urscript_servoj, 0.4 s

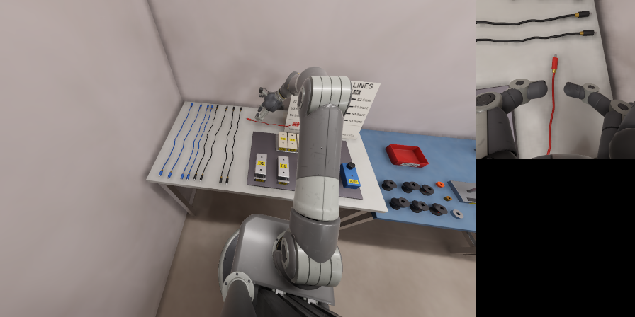R joints -9 49 -5 73 28 65 -34, 762 218 895, 12 55 -82, 99 -11 7, 23, tips 0 -24 158, 30 124 157, 0 22 160, -30 124 157. Torso joints 691. Base. Head 13 57. Camera 9 172 1547, 53 12 -84, 22 -98 0
servoj([-0.1509, 0.8590, -0.0905, 1.2783, 0.4963, 1.1402, -0.5848])
rq_move(217)
set_thumb([0.000, -0.024, 0.158])
set_index([0.030, 0.124, 0.157])
set_middle([0.000, 0.022, 0.160])
set_ring([-0.030, 0.124, 0.157])
set_torso([0.691])
set_base([0.000, 0.000, 0.0000])
set_head([0.2196, 0.9966])

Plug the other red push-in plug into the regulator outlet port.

servoj([-0.1519, 0.8797, -0.0750, 1.2961, 0.5526, 1.0678, -0.5820])
rq_move(216)
set_thumb([0.000, -0.025, 0.158])
set_ring([-0.030, 0.125, 0.157])
set_base([0.000, 0.000, 0.0003])
